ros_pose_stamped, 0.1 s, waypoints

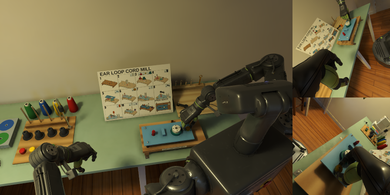R 352 -86 859, 0 0 -100, 11 99 0, 9, tips 14 29 124, 15 62 125, 7 44 64, -10 41 57, -22 42 51. L 331 432 996, -1 -1 -100, -40 92 0, 25, tips 15 -19 125, 15 -74 125, 7 -44 74, -10 -41 66, -21 -39 60. Base. Camera -145 405 1770, 63 -32 -71, -48 -88 -3
right_pose: {position: {x: 0.3524, y: -0.0859, z: 0.8586}, orientation: {x: 0.054, y: 0.999, z: -0.002, w: 0.002}}
right_gripper: {position: 0.0087}
right_thumb: {thumb_x: 0.0142, thumb_y: 0.0295, thumb_z: 0.1237}
right_index: {index_x: 0.0153, index_y: 0.0621, index_z: 0.1254}
right_middle: {middle_x: 0.0069, middle_y: 0.0443, middle_z: 0.0636}
right_ring: {ring_x: -0.0096, ring_y: 0.0409, ring_z: 0.0566}
right_little: {little_x: -0.0218, little_y: 0.0416, little_z: 0.0513}
left_pose: {position: {x: 0.3314, y: 0.4322, z: 0.9955}, orientation: {x: 0.206, y: -0.979, z: 0.002, w: 0.006}}
left_gripper: {position: 0.0251}
left_thumb: {thumb_x: 0.0151, thumb_y: -0.0189, thumb_z: 0.1246}
left_index: {index_x: 0.0152, index_y: -0.0741, index_z: 0.1252}
left_middle: {middle_x: 0.0066, middle_y: -0.0440, middle_z: 0.0742}
left_ring: {ring_x: -0.0100, ring_y: -0.0405, ring_z: 0.0659}
left_little: {little_x: -0.0211, little_y: -0.0392, little_z: 0.0598}
base: {forward: 0.0000, left: 0.0000, turn_left: 0.000}

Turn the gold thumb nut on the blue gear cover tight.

right_pose: {position: {x: 0.3513, y: -0.0861, z: 0.8579}, orientation: {x: 0.258, y: 0.966, z: -0.003, w: -0.003}}
right_gripper: {position: 0.0000}
right_thumb: {thumb_x: 0.0171, thumb_y: 0.0441, thumb_z: 0.1194}
right_index: {index_x: 0.0181, index_y: 0.0451, index_z: 0.1196}
right_middle: {middle_x: 0.0068, middle_y: 0.0442, middle_z: 0.0640}
right_ring: {ring_x: -0.0106, ring_y: 0.0429, ring_z: 0.0558}
right_little: {little_x: -0.0214, little_y: 0.0413, little_z: 0.0516}
left_pose: {position: {x: 0.3312, y: 0.4314, z: 0.9963}, orientation: {x: 0.207, y: -0.978, z: 0.003, w: 0.008}}
left_gripper: {position: 0.0247}
left_thumb: {thumb_x: 0.0154, thumb_y: -0.0193, thumb_z: 0.1242}
left_index: {index_x: 0.0152, index_y: -0.0741, index_z: 0.1251}
left_middle: {middle_x: 0.0066, middle_y: -0.0440, middle_z: 0.0743}
left_ring: {ring_x: -0.0101, ring_y: -0.0404, ring_z: 0.0651}
left_little: {little_x: -0.0216, little_y: -0.0391, little_z: 0.0594}
base: {forward: 0.0002, left: 0.0001, turn_left: 0.000}
